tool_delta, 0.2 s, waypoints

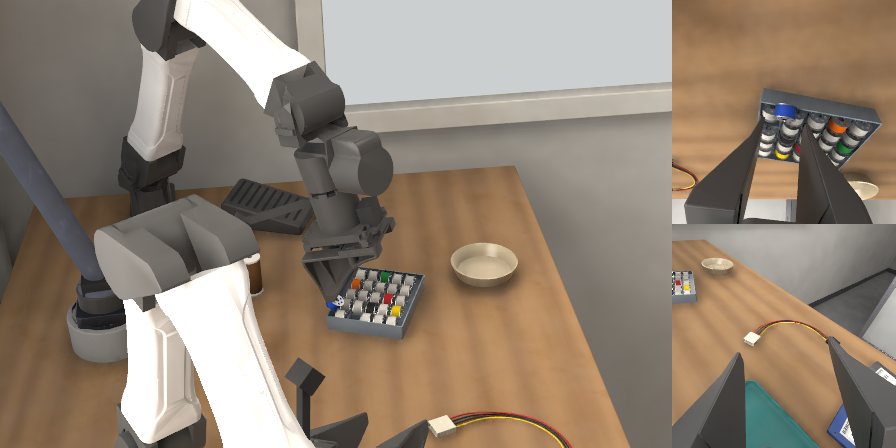R 14 732 825, 67 23 71, 73 -35 -58, 75. L -46 809 1179, 26 96 -8, 30 0 95, 34. Camera 859, -3 52 85, 100 5 0

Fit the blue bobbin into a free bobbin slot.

R500500500 L502500508500500500500
